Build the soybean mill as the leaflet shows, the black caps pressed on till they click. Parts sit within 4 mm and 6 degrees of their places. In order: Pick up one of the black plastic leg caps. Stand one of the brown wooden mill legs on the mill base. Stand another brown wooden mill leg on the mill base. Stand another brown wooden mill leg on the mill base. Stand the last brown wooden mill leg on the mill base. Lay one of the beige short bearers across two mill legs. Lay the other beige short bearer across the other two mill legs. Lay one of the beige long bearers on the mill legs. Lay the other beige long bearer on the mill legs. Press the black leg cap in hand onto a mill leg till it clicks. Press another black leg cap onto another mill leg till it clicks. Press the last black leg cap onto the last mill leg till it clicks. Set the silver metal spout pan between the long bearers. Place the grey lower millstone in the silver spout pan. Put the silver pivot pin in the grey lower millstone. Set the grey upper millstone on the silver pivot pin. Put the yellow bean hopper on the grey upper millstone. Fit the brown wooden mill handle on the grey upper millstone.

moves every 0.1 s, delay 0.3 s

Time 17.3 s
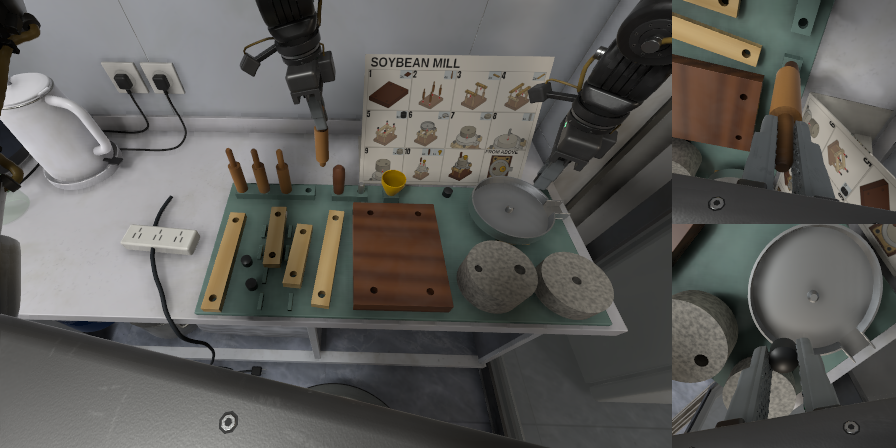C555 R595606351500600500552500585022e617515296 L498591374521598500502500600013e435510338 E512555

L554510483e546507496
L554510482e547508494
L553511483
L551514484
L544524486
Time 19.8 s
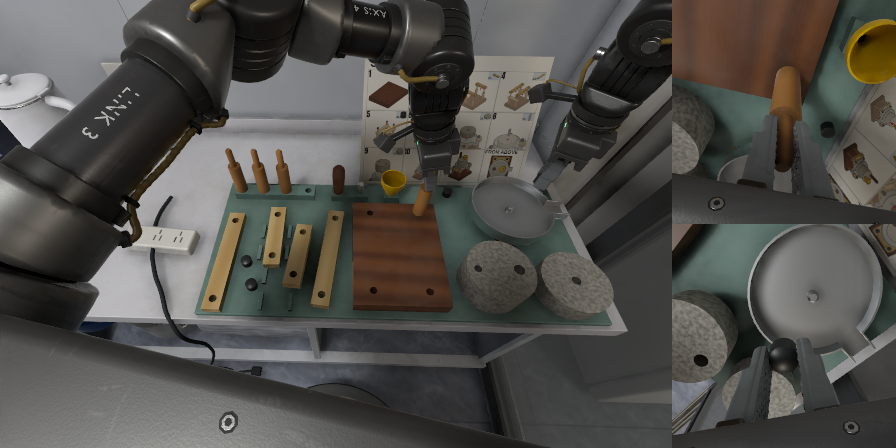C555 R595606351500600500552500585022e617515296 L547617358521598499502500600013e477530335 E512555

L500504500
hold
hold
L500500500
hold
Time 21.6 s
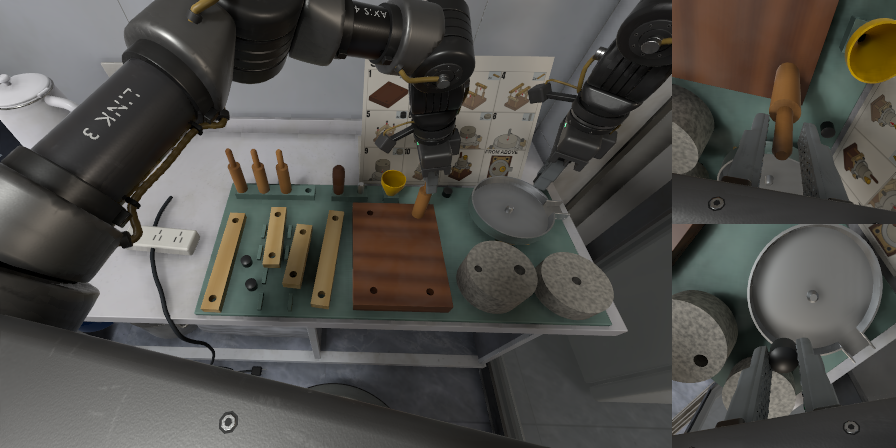C555 R595606351499600500552500585022e617515296 L547614358521598500502500600026e477528335 E512555

L460471511e462475506
L449488514
L445500515
L443506515
L444507514
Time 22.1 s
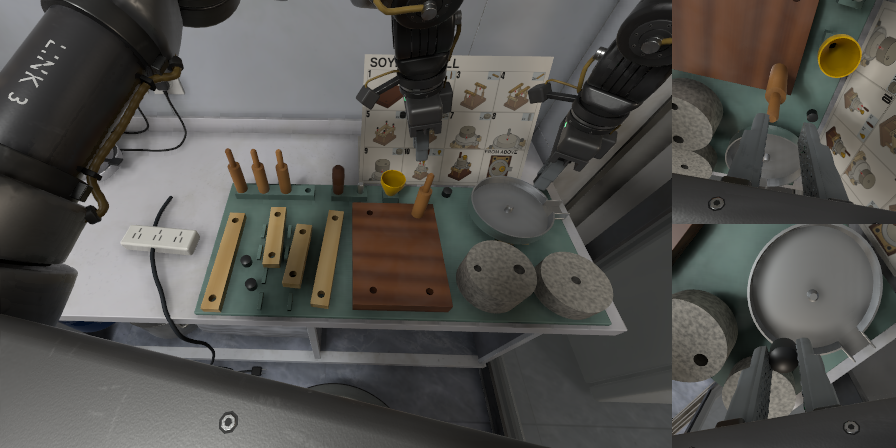C555 R595606351499600500552500585022e617515296 L533596362521598500502500600026e463515336 E512555

L444507514e453500505
L445506514e455499502
L444506515e456500500
L445507515
L444507515
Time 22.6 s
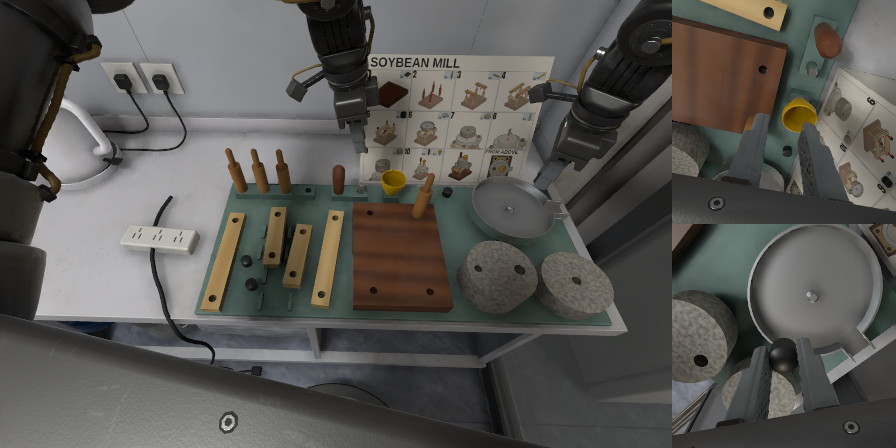C555 R595606351499600500552500585022e617515296 L503600370521598500502500600026e438515340 E512555

L446507514500500501503
L447506514
L455507512
L468510508e480503496
L483511504
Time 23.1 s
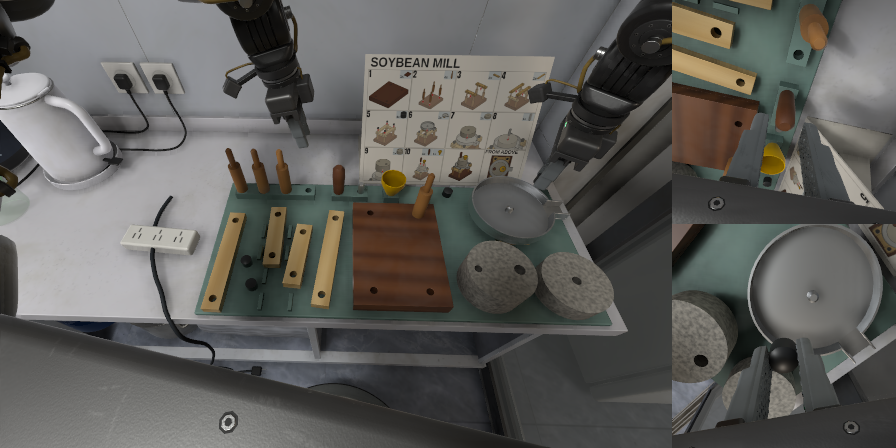C555 R596606351500600500552500585022e617515296 L478603376521598500502500600029e417517338 E512555

L494507502
hold
hold
hold
L500512499
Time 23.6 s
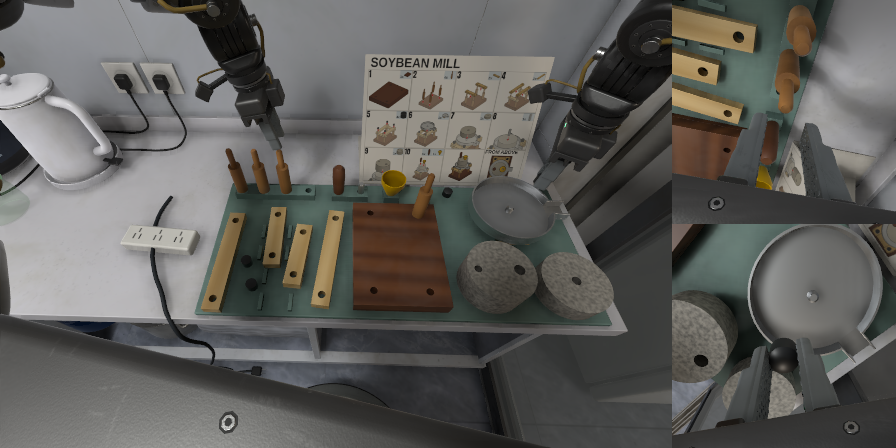C555 R595606351500600500552500585022e617515296 L469607378520598500502500600029e412519337 E512555

L500525499
L500534499500500499500
L500533500
L500526500
L500515500
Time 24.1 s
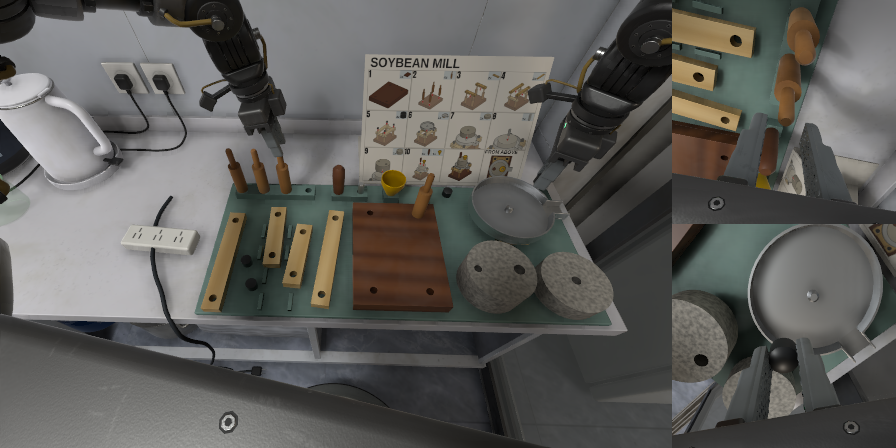C555 R595606351500600500552500585022e617515296 L469616378521598499502500600029e411524339 E512555

L500506499
hold
L500500500
L500500500500500500471
hold
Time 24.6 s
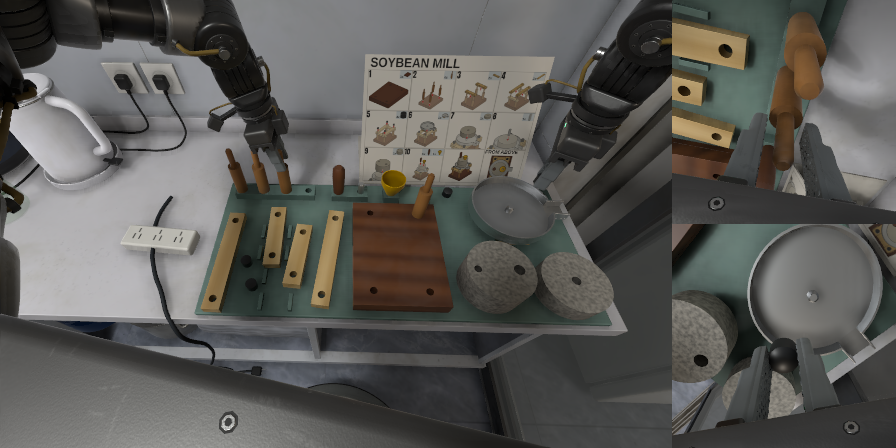C555 R595606351500600500552500585022e617515296 L469622378521598500502500600029e411529340 E512555

hold
hold
hold
hold
hold
hold
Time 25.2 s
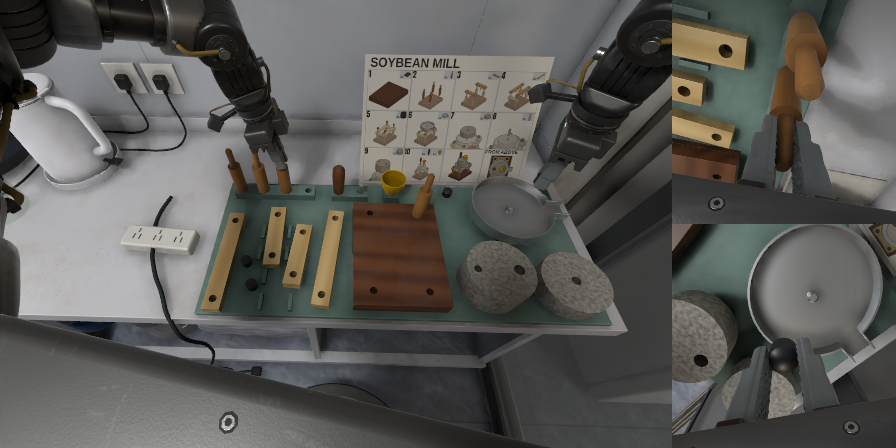C555 R595606351500600500552500585022e617515296 L469622378521598500502500600013e412529340 E512555

L500487500
L502474499
L511465490500504500500e503474494
L522468479500507500500
L534478469500509501500
L541490463500509501500
L544498461500508500500
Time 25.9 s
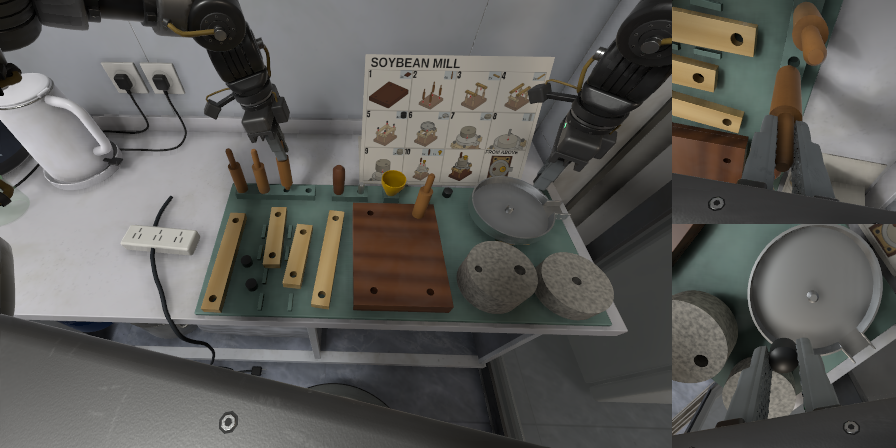C555 R596606351500600500552500585022e617515296 L473611375521598499506500600013e413521338 E512555

L544499461500508499500
L544498460500508499500e531495503
L544498460499508500500e536494502
L545498460499508500500e539495501
L545499460500509500500
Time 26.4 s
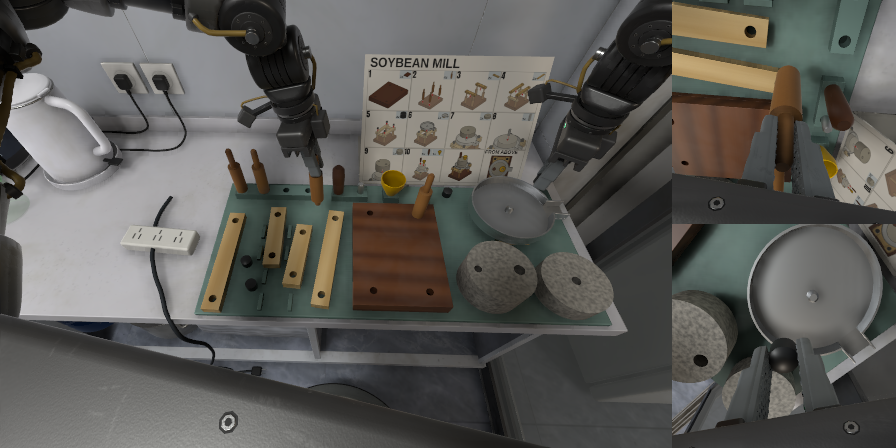C555 R596606351500600500552500585022e617515296 L497608354520598496522499598013e425518340 E512555

L544498461500509500500
L543498460500508500500
L544498460500508500500
L544498461500508499500e547497491
L545498461500508499500
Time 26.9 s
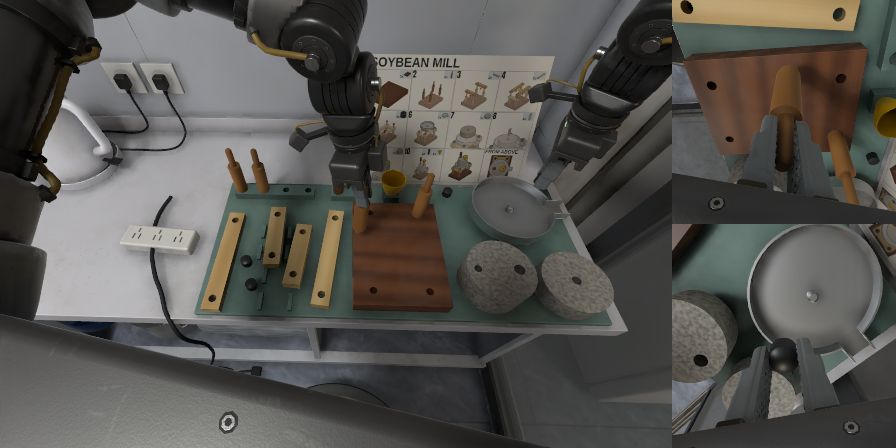C555 R595606351500600500552500585022e617515296 L519607334519598493536500593013e446517340 E512555

L544498460500508500500
L542501461500508500500
L539505464500508500500
L527512475
L514517487500503499500
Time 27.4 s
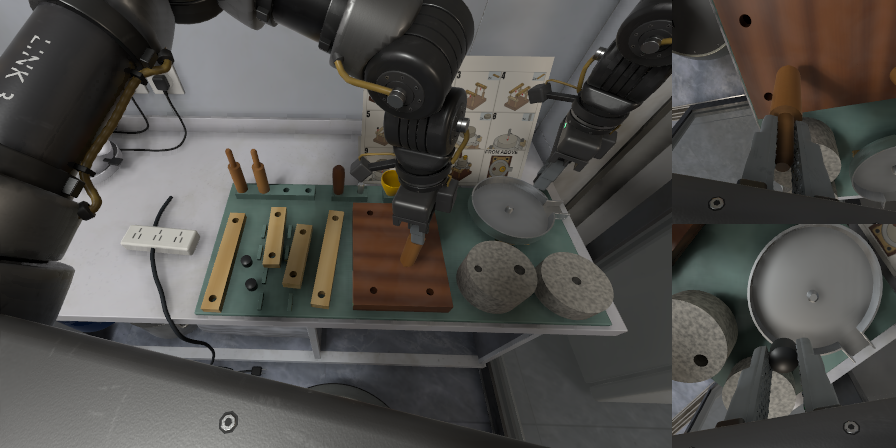C555 R595606351500600500552500585022e617515296 L541607315518598491548500587013e469516334 E512555

L504513497
L500505500
hold
hold
hold
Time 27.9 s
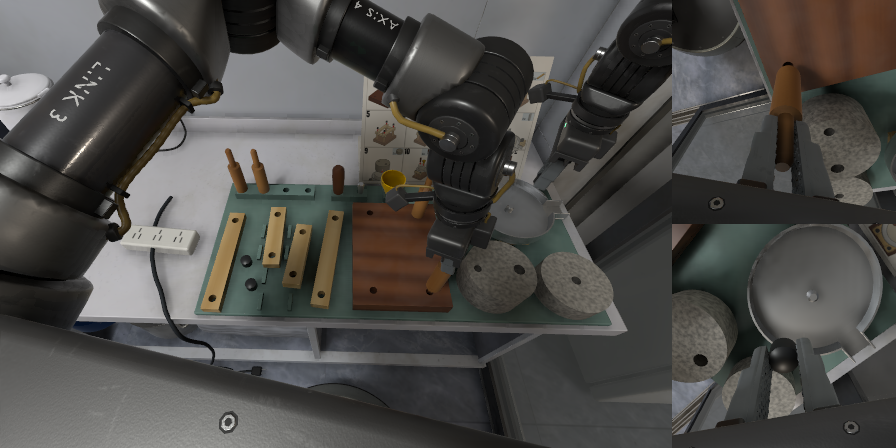C555 R595606351500600500552500585022e617515296 L547613310518598490552499585013e478521332 E512555

L500501500
L499503499
L499505498e502501499
L500506499e502500499
L500506500
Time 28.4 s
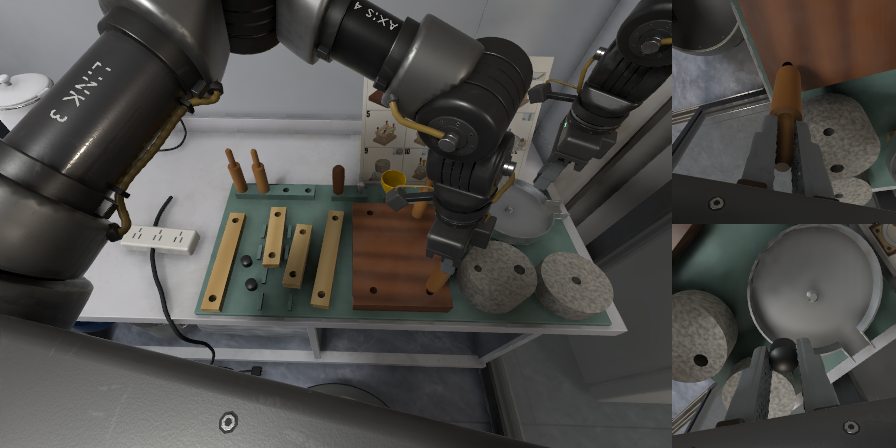C555 R595606351499600500552500585022e617515296 L546613310518598490552499585013e478521332 E512555

L500506500
L499506499
L499506499
L500506499
L500506500
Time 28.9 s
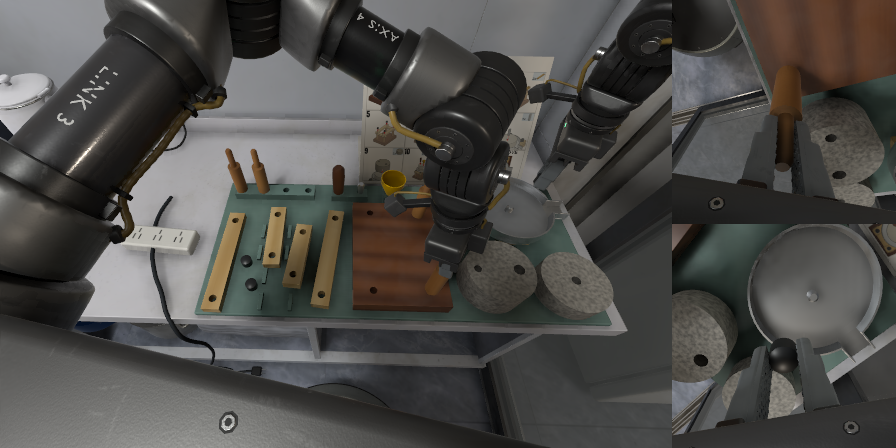C555 R595606351500600500552500585022e617515296 L546616310518598490552499585013e479522332 E512555

L500506500
L500506500
L500504500
hold
hold
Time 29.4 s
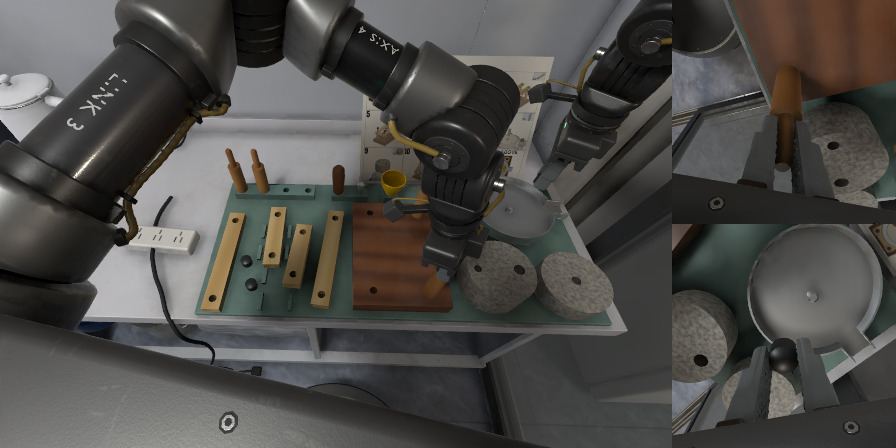C555 R595606351499600500552500585022e617515296 L546619310518598490552499585013e480525332 E512555

L500500500
hold
hold
hold
L500500500500500500513
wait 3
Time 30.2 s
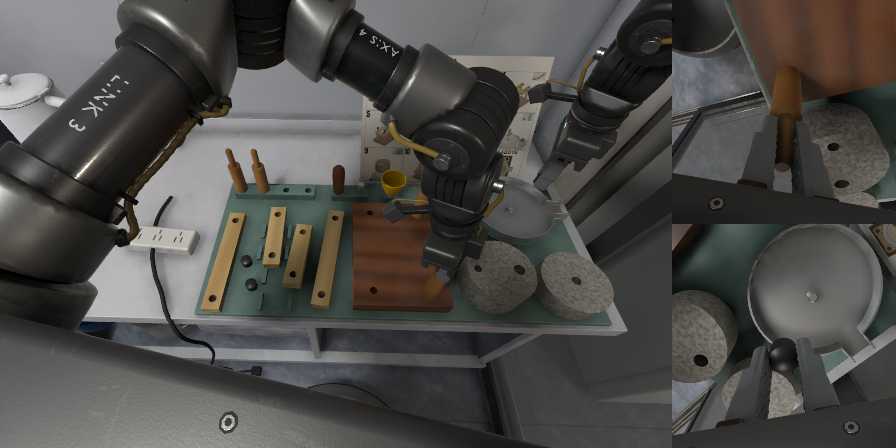C555 R595606351500600500552500585022e617515296 L546619310518598490552499585013e480525332 E512555

L500498500
L500490500
L499478500
L498464501
L496453503500500501500
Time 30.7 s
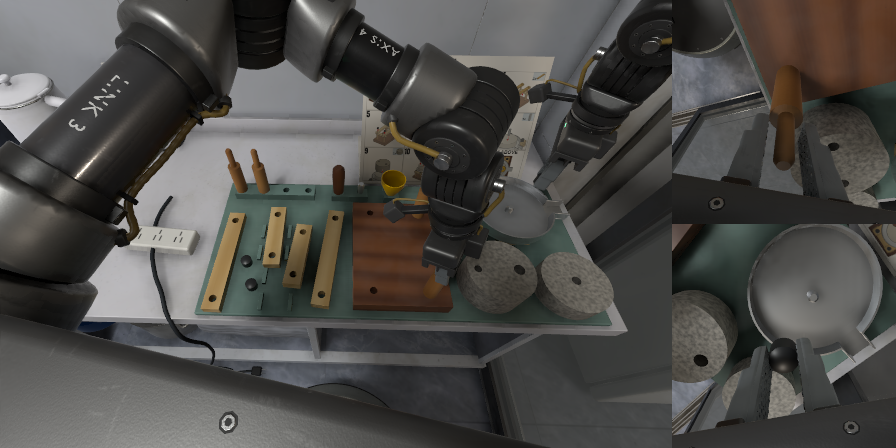C555 R595606351499600500552500585022e617515296 L547617310518598490552499585026e480524332 E512555

L485454511501499503500
L474461519502499503500e474467497
L463478527501500503500e466478504
L457492533501500503500e462489509
L454502534501500503500e461497511
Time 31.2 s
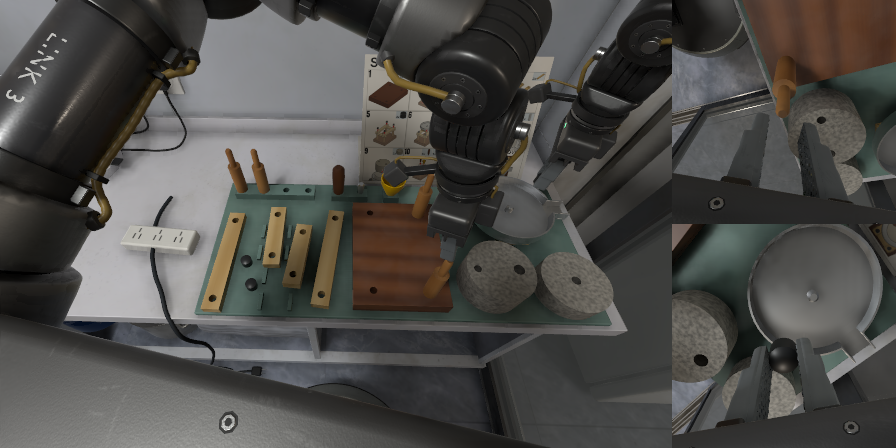C555 R595606351499600500552500585022e617515296 L539597315515598492551499586026e472510331 E512555

L454505534501500503500e461499510
L455505534501500503500e462500508
L454505535502500503500e462499506
L453505535
L453504534502500502500
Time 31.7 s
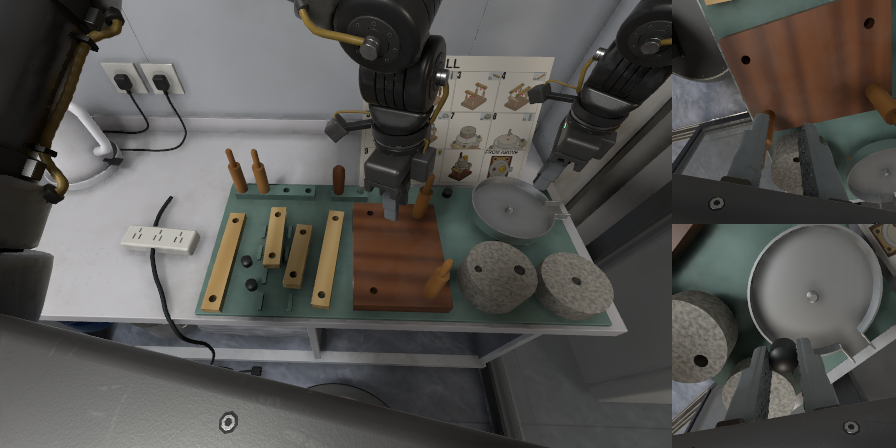C555 R595606351499600500552500585022e617515296 L517598332511599493551500586026e452507335 E512555

L454505534501500503500
L454504535501500503500
L455505535502500503500e471500499
L454505534502500503503e473499498
L454504534502500503500
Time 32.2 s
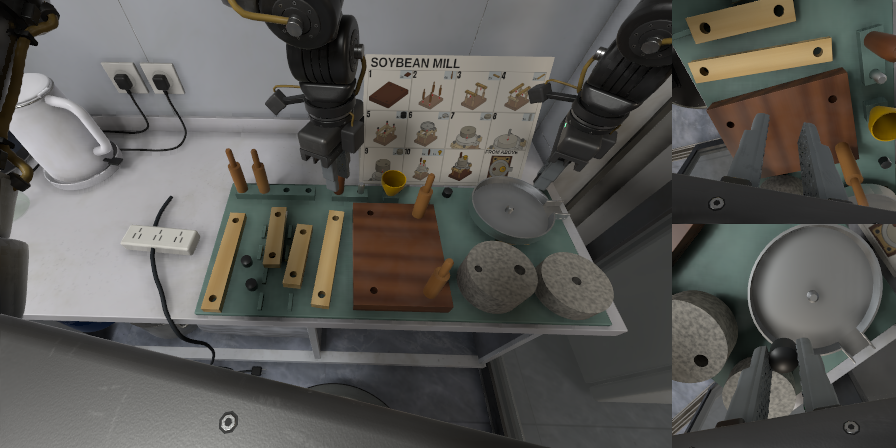C555 R595606351500600500552500585022e617515296 L496600347507600495551500586026e434508337 E512555

L454504534
L454505534501500503500
L455505534502500503500
L456505534502500503500e481511500
L458504531502500502500
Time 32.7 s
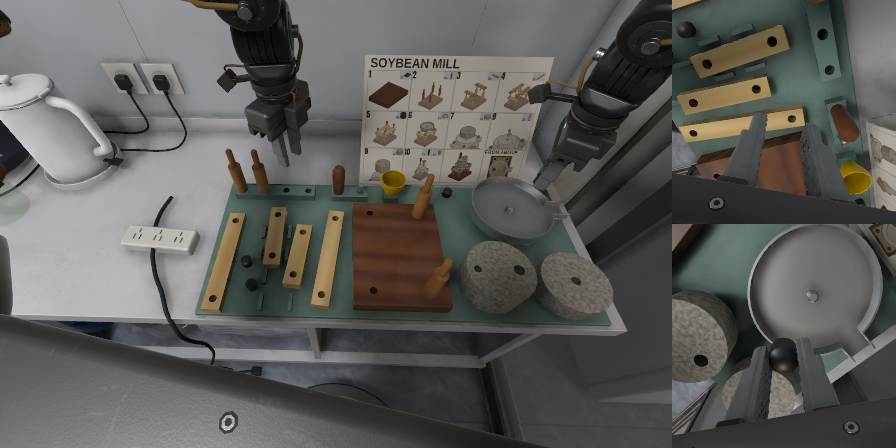C555 R596606351500600500552500585022e617515296 L471603366503600497552501586029e421510336 E512555

L467508523501499502500
L480510515
L492509506501500501500
L498504502
L500500500
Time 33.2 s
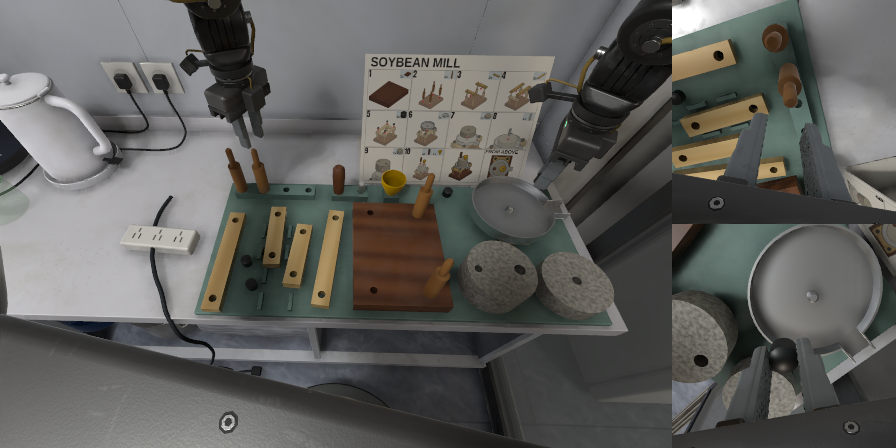C555 R596606351500600500552500585022e617515296 L455606377500600499551501586029e415514336 E512555

hold
hold
L501512501e498513505
L501525502e497524508
L500535502e499527509
L499535501
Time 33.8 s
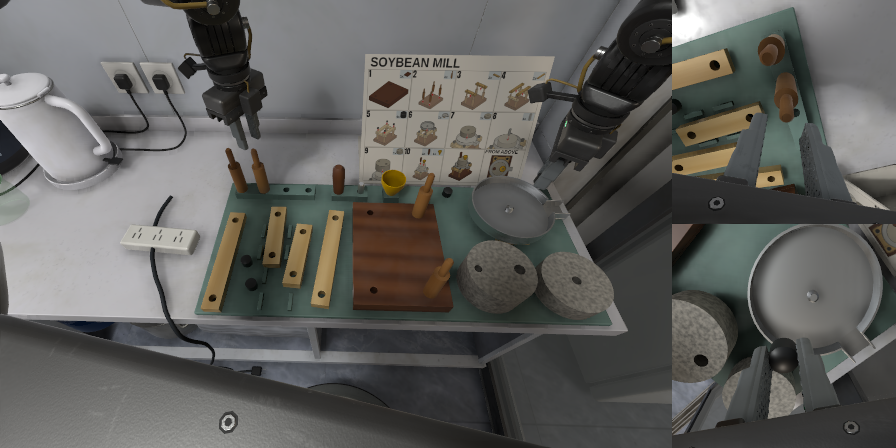C555 R596606351500600500552500585022e617515296 L454607378500600500551500586029e414516337 E512555

L500526500
L500516499
hold
L500502500
hold
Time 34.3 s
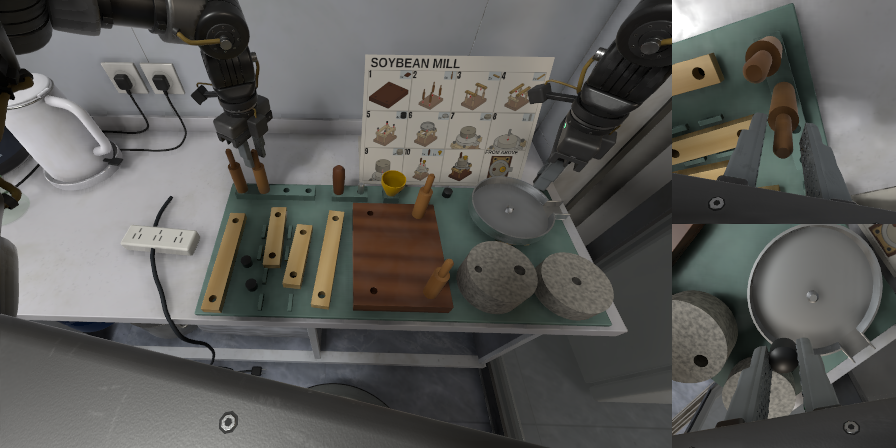C555 R596606351500600500552500585022e617515296 L454622379500600500551500586029e414527340 E512555

L500500500500500500471
hold
L500500499
hold
hold
hold
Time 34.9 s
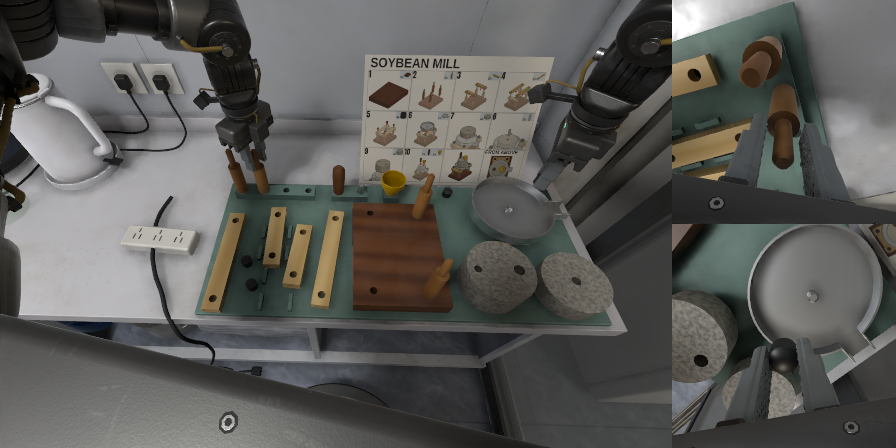C555 R595606351500600500552500585022e617515296 L454623379500600500551500586013e414527340 E512555

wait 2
L500487500
L502474499
L514465496
L529468490
L544478486
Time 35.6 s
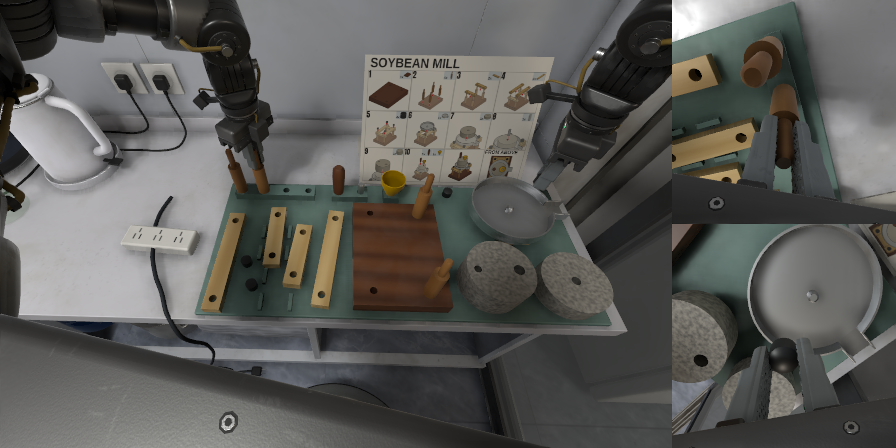C555 R595606351500600500552500585022e617515296 L455620379500600500551500586013e413524339 E512555

L553490483e537492504
L556497482e541496504
L557498482e542498503
L556497482e543500502
L556497482e545500500
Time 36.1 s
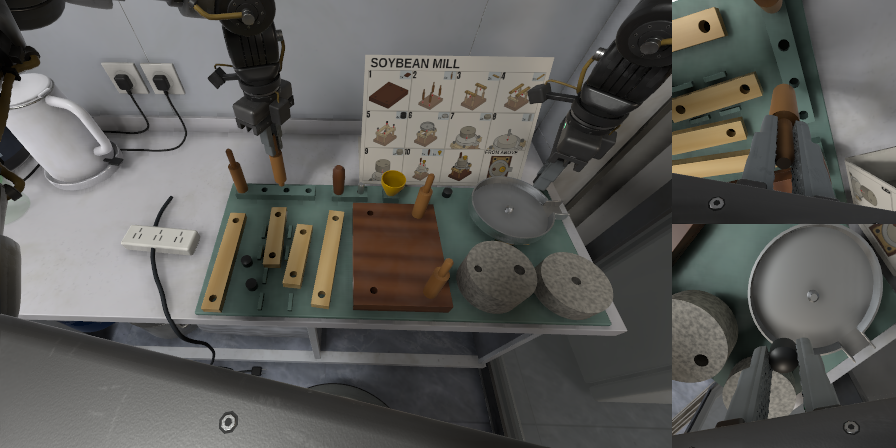C555 R595606351500600500552500585022e617515296 L473609373499600500551500586013e427518340 E512555

L557498482e547501498
L556498482e547502496
L554500483e547505494
L551504484e545506492
L535512488
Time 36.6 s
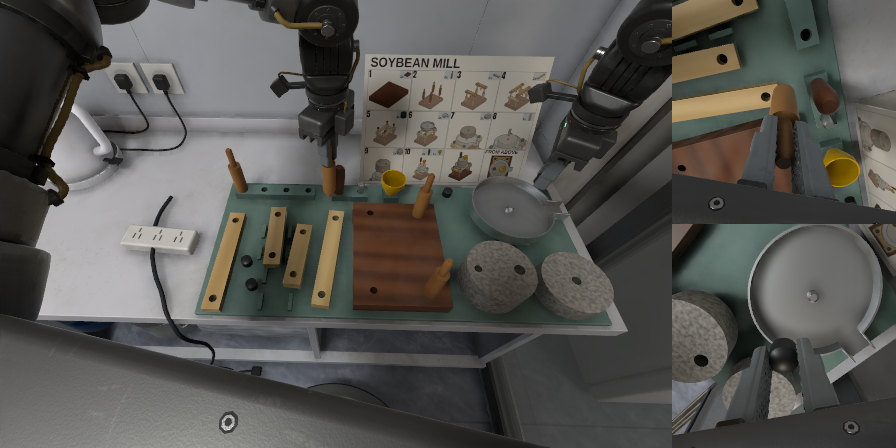C555 R595606351500600500552500585022e617515296 L501608364499600500551501586013e450519340 E512555

L518516494
L505513498
hold
hold
L500499500
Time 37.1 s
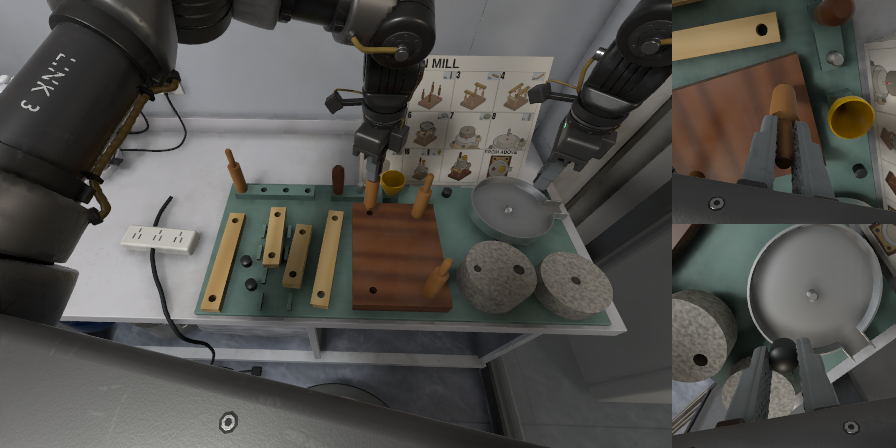C555 R595606351499600500552500585022e617515296 L519612359499600500551501586013e464523338 E512555

hold
L500501500
L500503500
L500505500
L500505500
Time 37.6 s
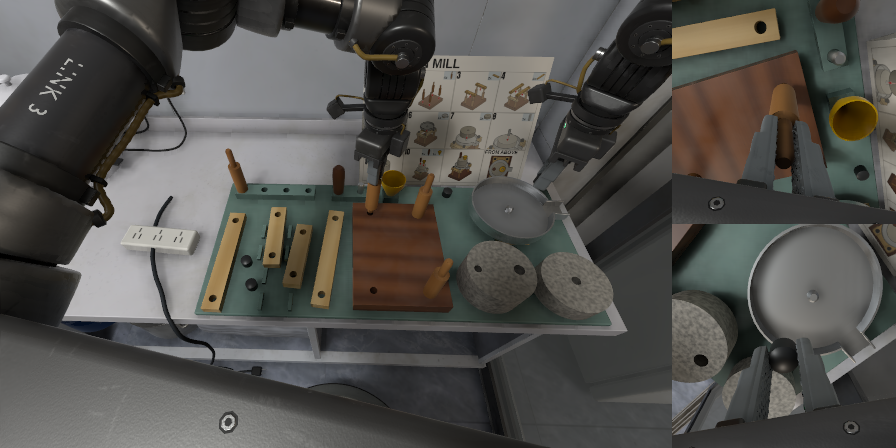C555 R595606351499600500552500585022e617515296 L519613359500600500551500586013e464523338 E512555

L500506500
L500506500
L500506500
L500506500
L500506500
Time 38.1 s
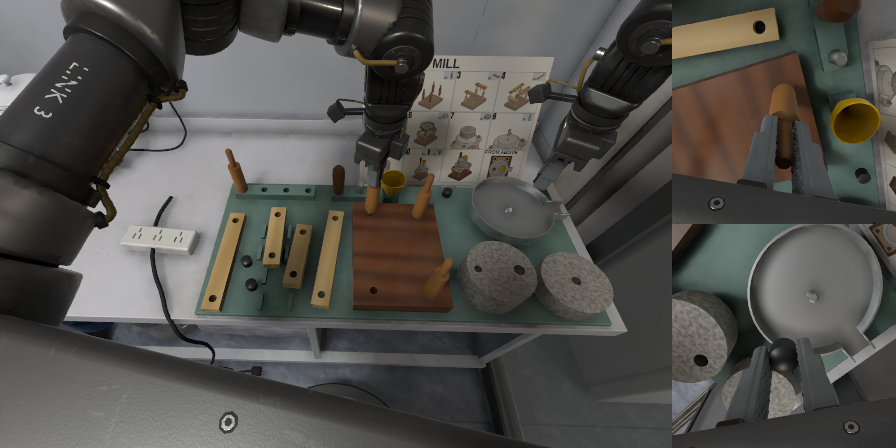C555 R595606351499600500552500585022e617515296 L519616359500600500551500586013e465525339 E512555

L500506500
L500506500
L500506500
L500504500
hold
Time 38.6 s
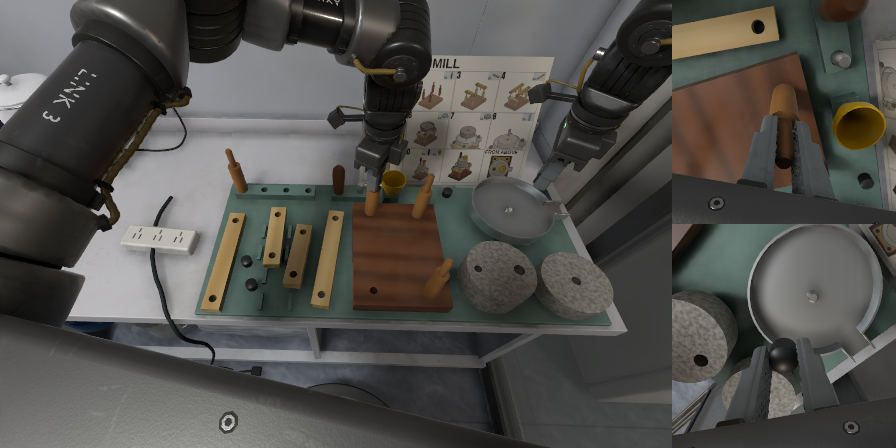C555 R595606351500600500552500585022e617515296 L519619359500600500551500586013e465527339 E512555

hold
L500502500500500500513
hold
hold
hold
L500496499
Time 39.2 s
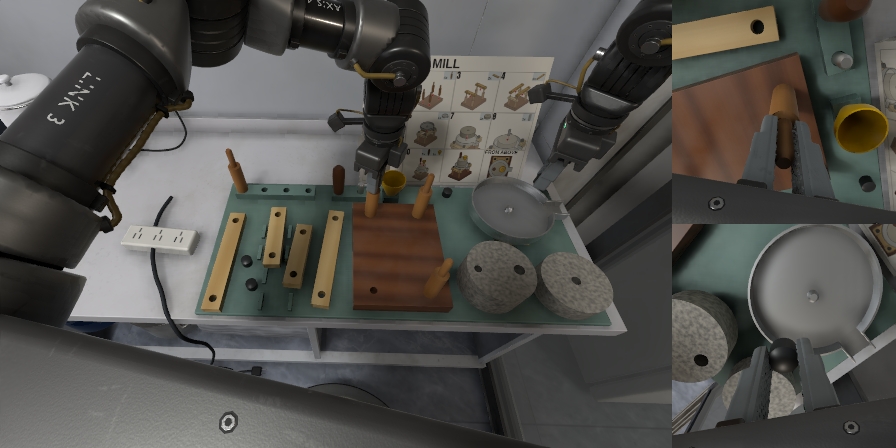C555 R595606351500600500552500585022e617515296 L519620359500600500551500586018e465528339 E512555

L499484499
L499470500500501500500
L498456501501502500500
L493448501500503500500
L481449505500504500500e481457489
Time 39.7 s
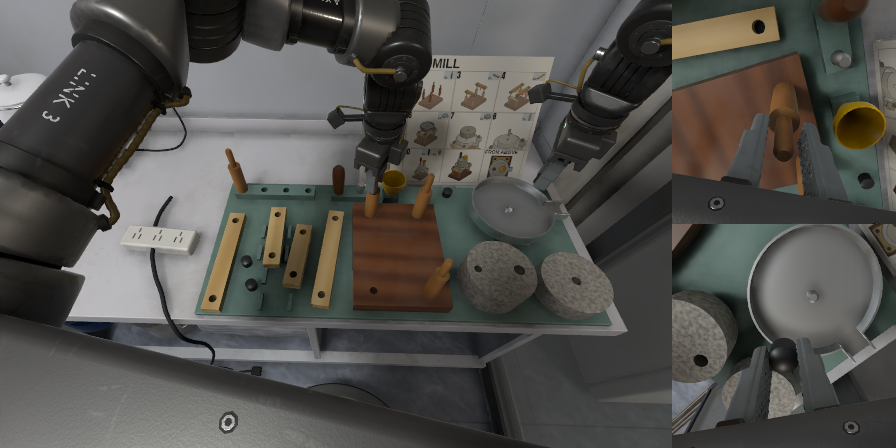C555 R595606351500600500552500585022e617515296 L519615359500600500552500586026e464525339 E512555

L467460508500506500500e471461491
L453477512500506500500e460473496
L445494514499505500500e454489503
L442505516499505500500
L443508516500505500500
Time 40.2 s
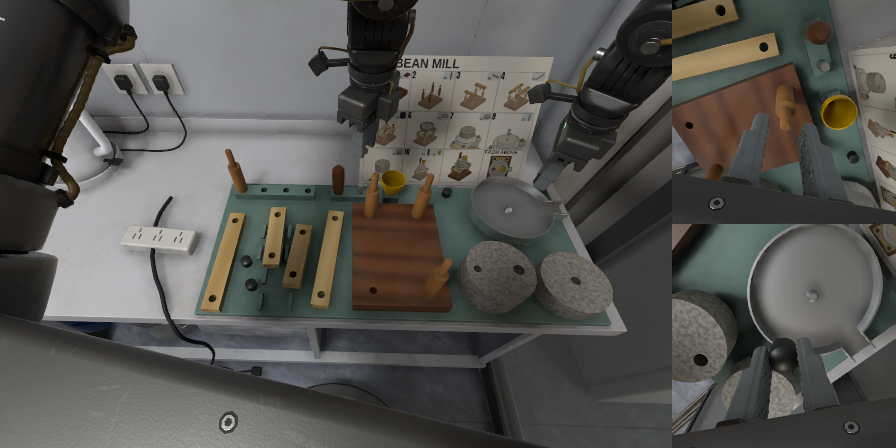C555 R595606351499600500552500585022e617515296 L507594362500600501558499581026e453507335 E512555

L443510515500505500500
L444509515500504500500
L443510515500504501500e460503497
L445510515500504501503e463503495
L444510515500505500500e461506495
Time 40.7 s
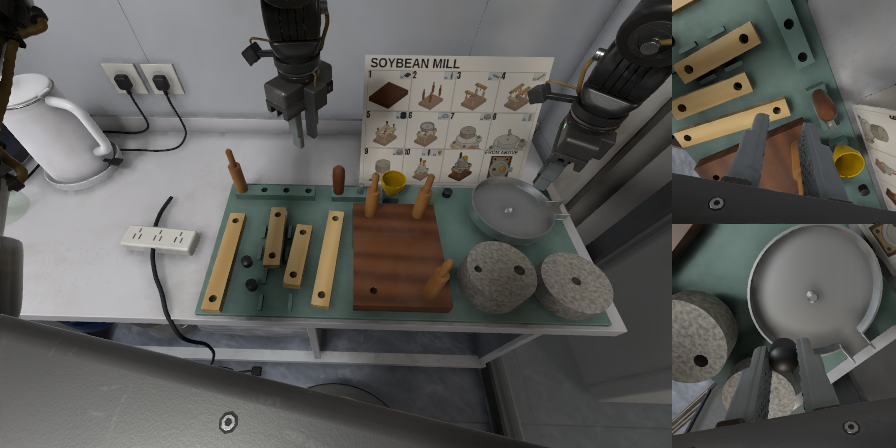C555 R595606351499600500552500585022e617515296 L479598369500600500565500576026e429509337 E512555

L445509515500505500500e460514497
L445509515501504500500
L450510513501503501503
L464512510500503501500
L481512505
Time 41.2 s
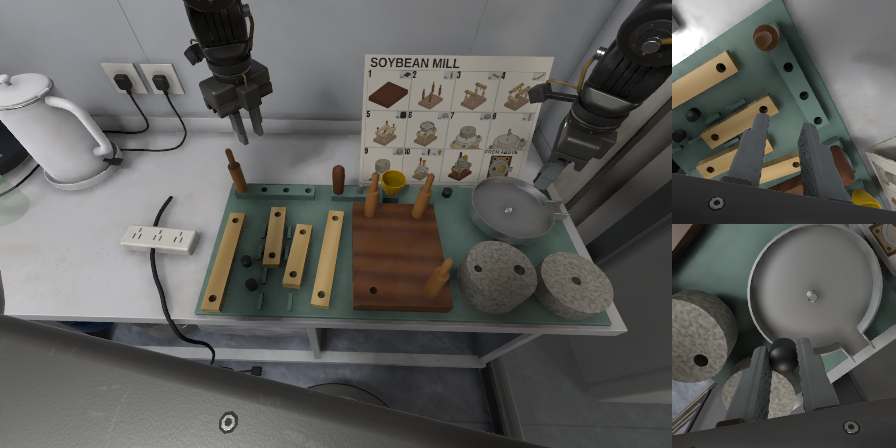C555 R595606351499600500552500585022e617515296 L451602377501600500571500571029e410513334 E512555

L493508502
hold
hold
hold
L499512499e495511502
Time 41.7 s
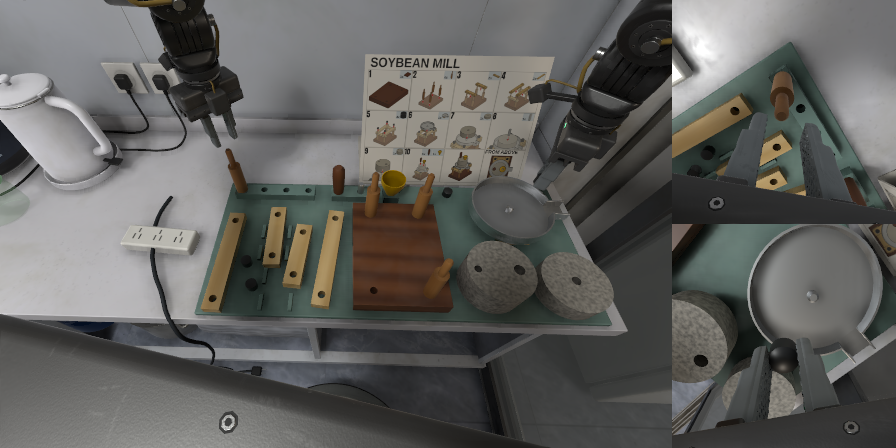C555 R595606351499600500552500585022e617515296 L441607379500600500572500569029e404516334 E512555

L498525499e493522505
L498536499500499500500e494528507
L499535501e498523506
L500526500e500515504
L501516500
L501506500
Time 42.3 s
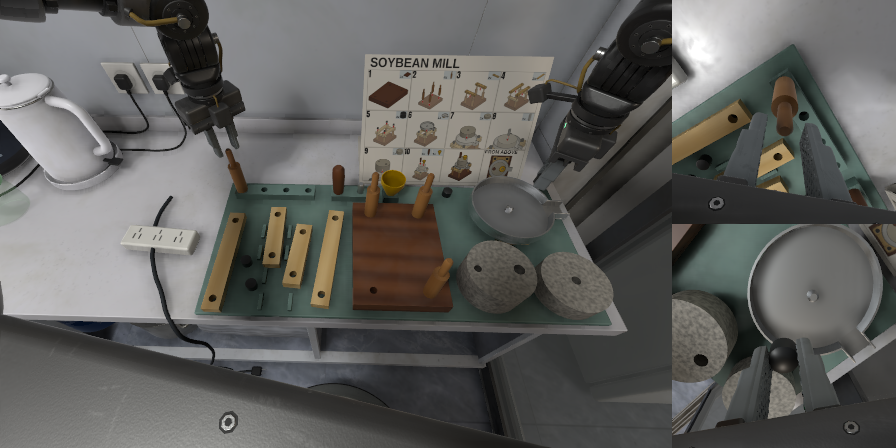C555 R596606351500600500552500585022e617515296 L441617379500600500572500569029e403525336 E512555

hold
hold
L500500500500500499471
hold
hold
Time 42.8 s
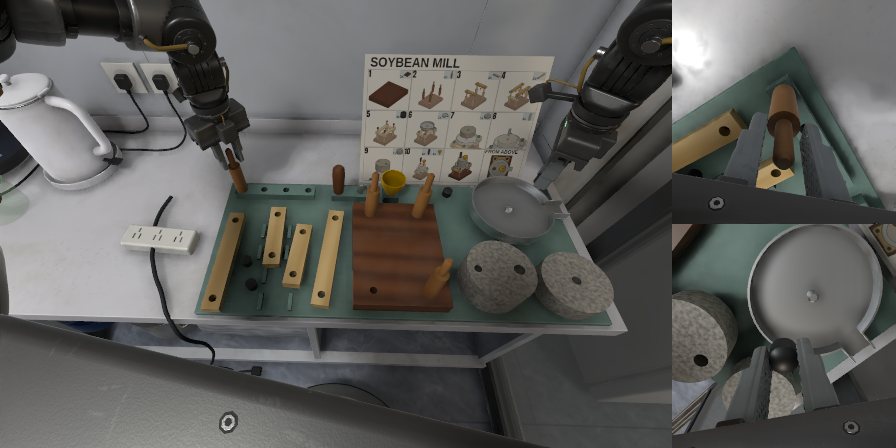C555 R595606351500600500552500585022e617515296 L441623379500600500572500570029e403527337 E512555

hold
hold
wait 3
L500487499
L502474498
L511466490
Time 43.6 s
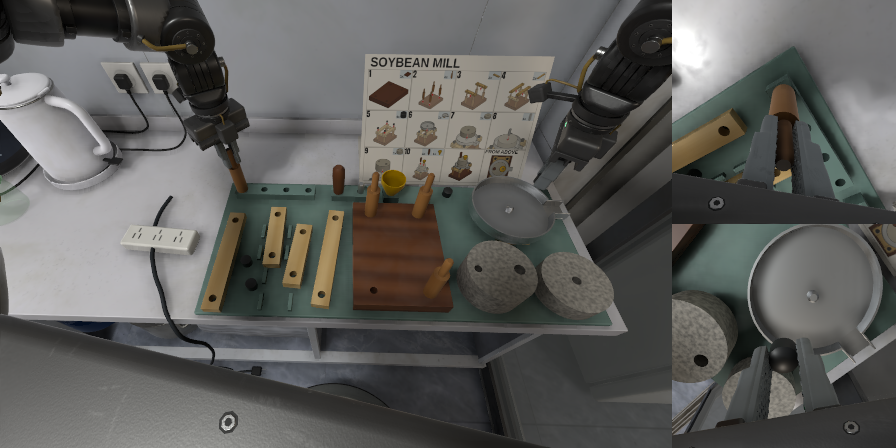C555 R595606351500600500552500585022e617515296 L441623379500600500572500570013e403527337 E512555

L522469479
L533479470
L541490464e515489502
L544497461e520493505
L545498460e523492505
